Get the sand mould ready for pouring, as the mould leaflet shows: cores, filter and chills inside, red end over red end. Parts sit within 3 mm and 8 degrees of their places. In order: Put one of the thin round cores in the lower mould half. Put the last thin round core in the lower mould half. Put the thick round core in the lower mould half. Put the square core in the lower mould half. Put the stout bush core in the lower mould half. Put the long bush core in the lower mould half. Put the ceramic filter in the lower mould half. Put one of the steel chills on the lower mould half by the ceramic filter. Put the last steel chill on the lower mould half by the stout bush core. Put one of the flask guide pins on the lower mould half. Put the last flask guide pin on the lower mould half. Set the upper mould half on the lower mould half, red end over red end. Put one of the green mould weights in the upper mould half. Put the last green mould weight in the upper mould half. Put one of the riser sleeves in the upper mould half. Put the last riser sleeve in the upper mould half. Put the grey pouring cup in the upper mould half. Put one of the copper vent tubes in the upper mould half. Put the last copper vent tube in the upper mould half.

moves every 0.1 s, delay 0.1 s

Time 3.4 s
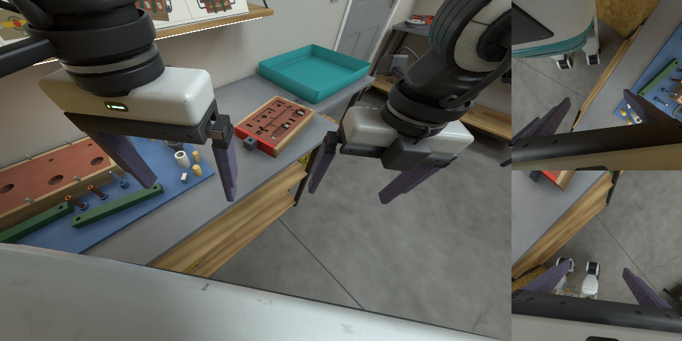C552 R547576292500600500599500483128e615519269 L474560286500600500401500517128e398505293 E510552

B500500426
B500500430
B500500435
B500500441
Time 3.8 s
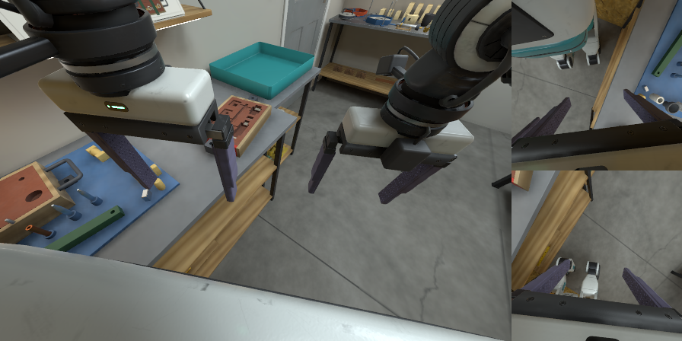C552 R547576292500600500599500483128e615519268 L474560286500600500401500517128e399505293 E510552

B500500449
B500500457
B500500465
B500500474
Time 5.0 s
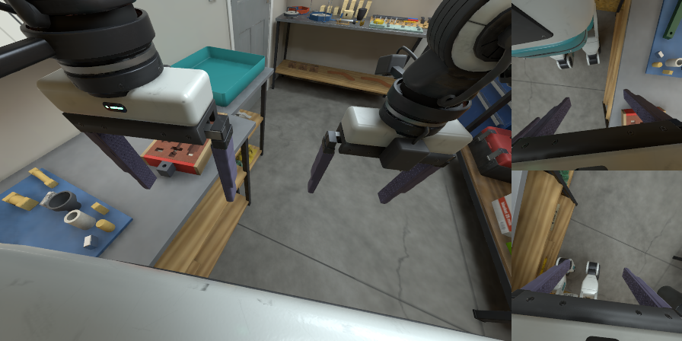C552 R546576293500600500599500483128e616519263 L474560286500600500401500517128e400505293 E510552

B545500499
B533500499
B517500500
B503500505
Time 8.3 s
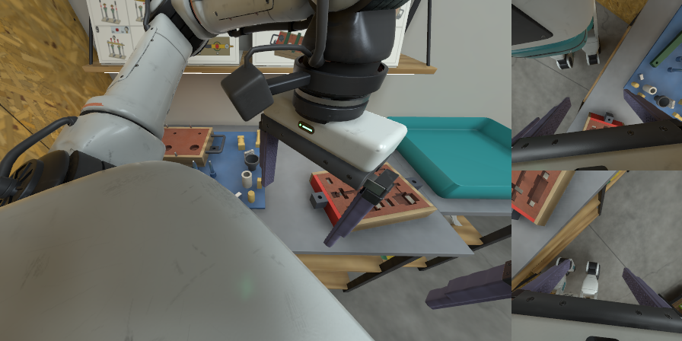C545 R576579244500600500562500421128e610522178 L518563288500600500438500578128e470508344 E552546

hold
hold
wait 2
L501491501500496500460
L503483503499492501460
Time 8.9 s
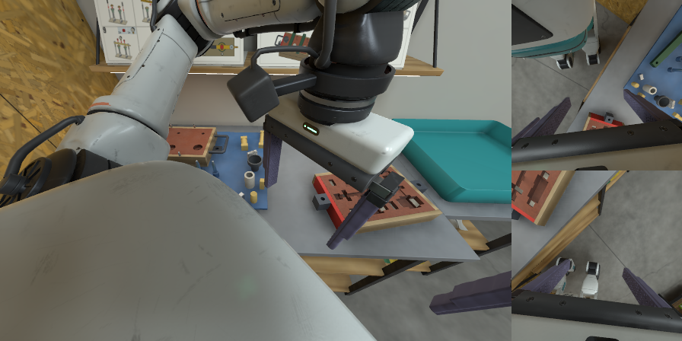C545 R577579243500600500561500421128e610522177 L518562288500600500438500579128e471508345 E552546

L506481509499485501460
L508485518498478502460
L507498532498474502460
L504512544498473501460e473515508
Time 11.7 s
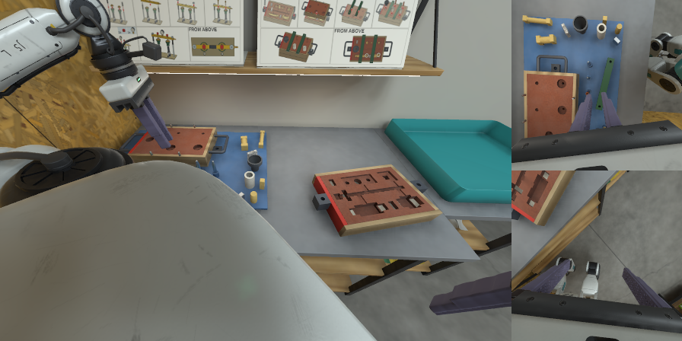C545 R577579243500600500561500421128e610522177 L437573347515599503523499403023e384530290 E552546

L449515518499471505500
L446523515496476509500
L444530510492481513500
L446536505488488517500
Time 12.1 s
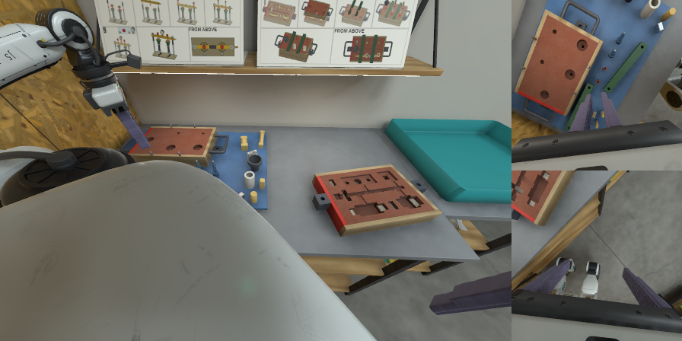C545 R577579244500600500561500421128e610522177 L414581354504600502559499419023e384527284 E552546

L450536499486494518500e506491524
L456528489487501517500e504494515
L461517477489507515500e502491501
L467505466492513512500e499488482
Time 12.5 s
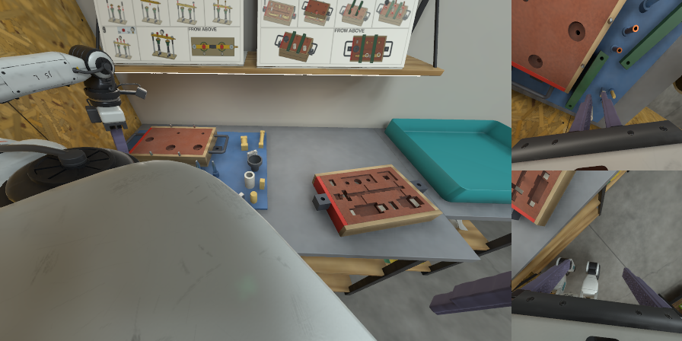C545 R577579243500600500561500421128e610522176 L393594351480597483564499423023e386523291 E552546

L474497462495515509500e497488467
L482496469497512506500e498491470
L489498480497508504500
L495500491
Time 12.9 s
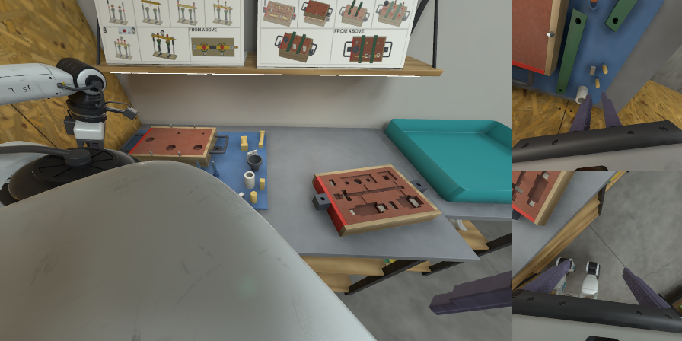C545 R577579244500600500561500421128e610522177 L382594338465592481549501413023e385519280 E552546

L499500498499501500500
L500500500
hold
hold
L500508501
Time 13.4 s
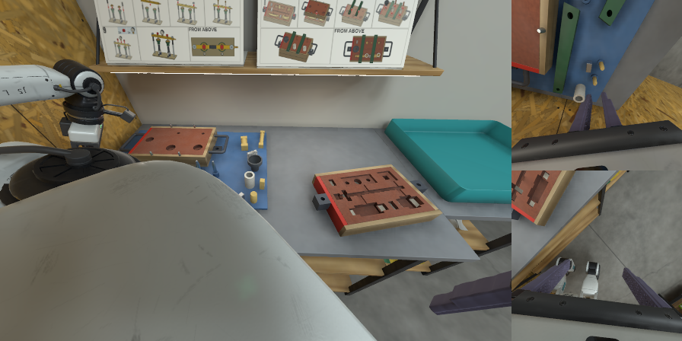C545 R577579243500600500561500421128e610522177 L382594336464591481547500412023e385518278 E552546

L500516501
L501524500
L501528500e498510505
L500524500e498510504
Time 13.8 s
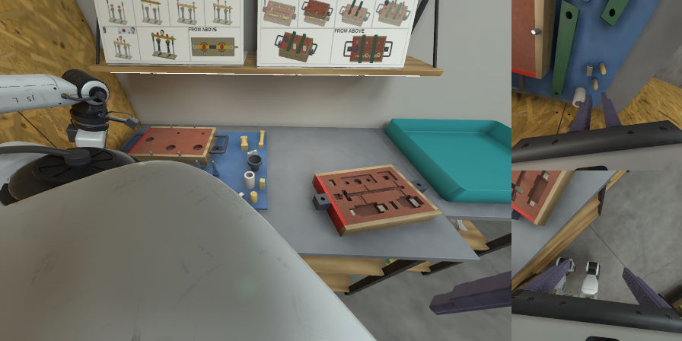C545 R577579243500600500561500421128e610522177 L382600336464591481547500412023e385519280 E552546

L500517500
L500508500
L500502500
hold
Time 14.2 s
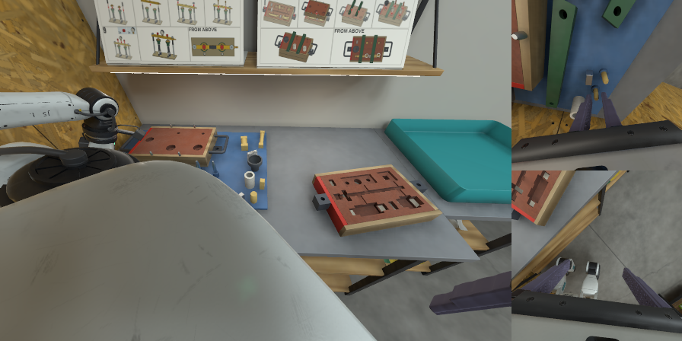C545 R577579243500600500561500421128e610522177 L382608336464591481547500412023e384522281 E552546

L500500500500500500477
hold
hold
hold
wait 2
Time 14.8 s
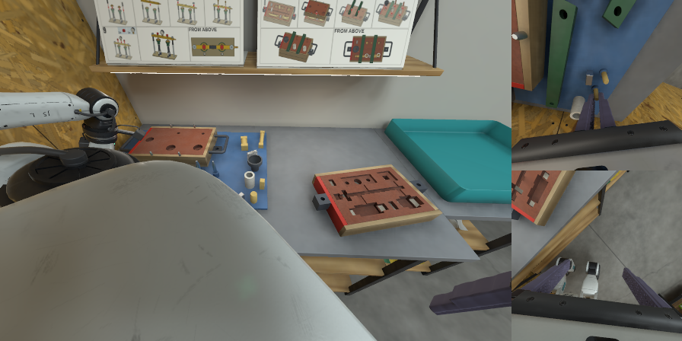C545 R577579243500600500561500421128e610522177 L382608336464591481547500412010e384522281 E552546

hold
hold
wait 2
L499491500
L500481500
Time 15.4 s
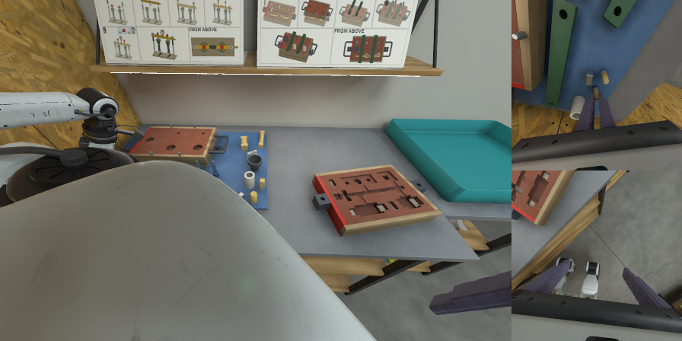C545 R577579243500600500561500421128e610522177 L382608336464591481547500412010e384522281 E552546

L509471499500498500500
L521465500500495500500e502493502
R500500500 L534468500500492500500e503493511
L545477500500490500500e507485521
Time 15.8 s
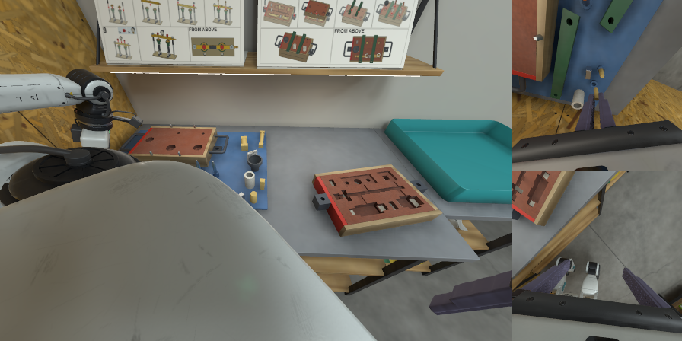C545 R577579243500600500561500421128e610522177 L386596336465592480550500413010e385518280 E552546

L551486500499488500500e509483528
L554492500499488500500e512483532
L554497500499488499500e512490533
L555499499500487499500e513493533
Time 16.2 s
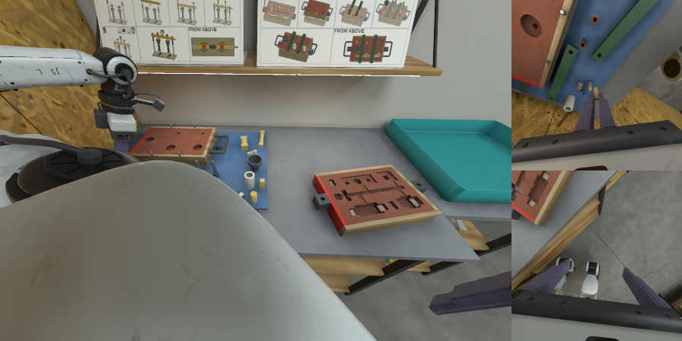C545 R576579243500600500561500421128e610522177 L407588336468591475563501423010e389512291 E552546

L555500500500487499500e515495535
L555501500500488499500
L555502500500487499500
L555501500500487499500
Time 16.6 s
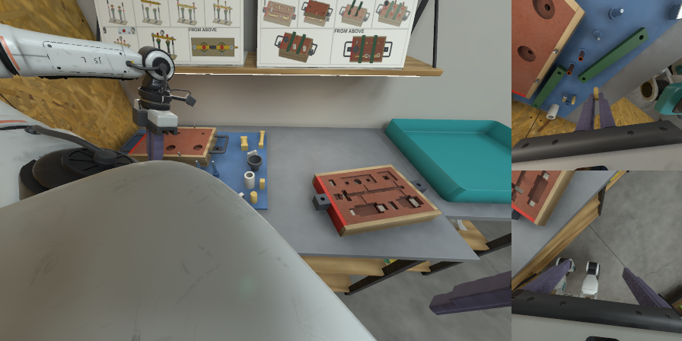C545 R576579243500600500561500421128e610522177 L430588336473591469576501435010e395510307 E552546

L555500501500488499500
L555501501500488499500
L555501500500488500500
L555501500500487500500
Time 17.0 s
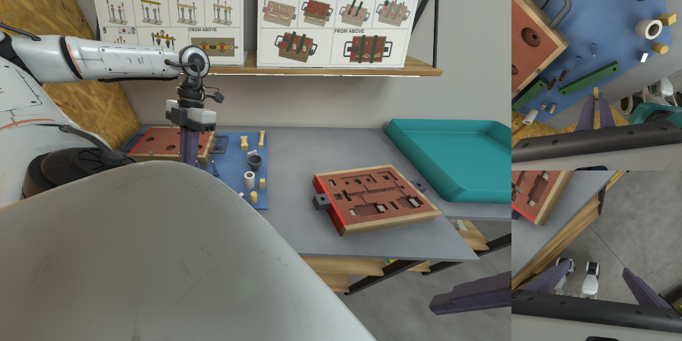C545 R576579243500600500561500421128e610522177 L454588336480591465587500451010e403519323 E552546

L554501500500487499500
L554500501500488499500
L555500501500488500500
L555501501500488500500e545537523
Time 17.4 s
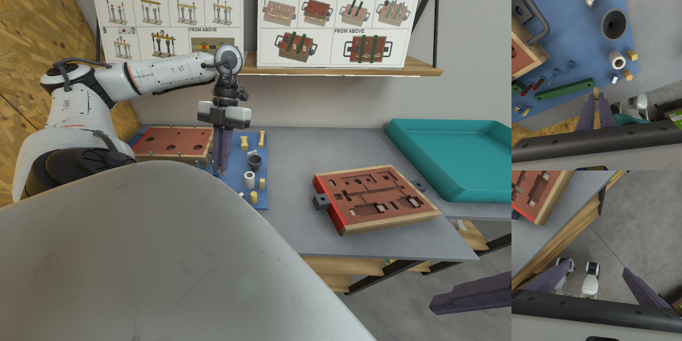C545 R576579243500600500561500421128e610522177 L478588336487591462595500468010e417537338 E552546

L555501501500488500500e543522518
L554500500500487499500e540511514
L554500500500487499500e539501512
L554500501501488499500e538496510
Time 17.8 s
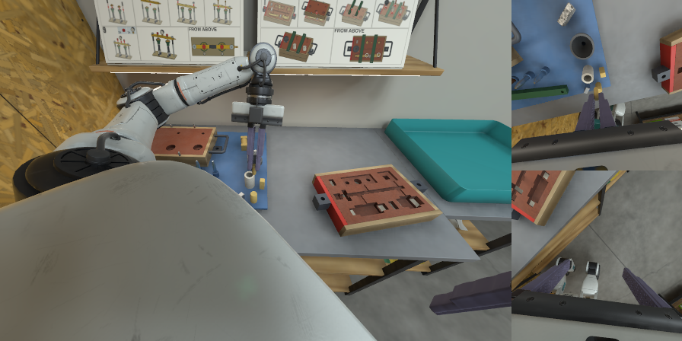C545 R576579243500600500561500421128e610522177 L502588337494591459599501486010e437548347 E552546

L555500502501488499500e540497508
L555501502501487499500
L555501502500487499500
L555501502500488499500
